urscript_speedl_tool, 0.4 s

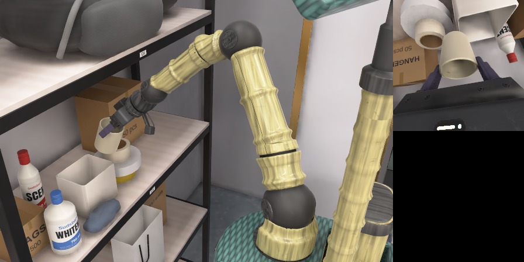R -271 581 1078, -67 69 28, -39 -2 -92, 78. Camera 1887, 0 48 88, 100 0 0

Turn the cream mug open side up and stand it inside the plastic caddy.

speedl(in_tool([-0.026, 0.189, 0.056, -0.04, -0.04, -0.07]), a=5)
rq_move(96)
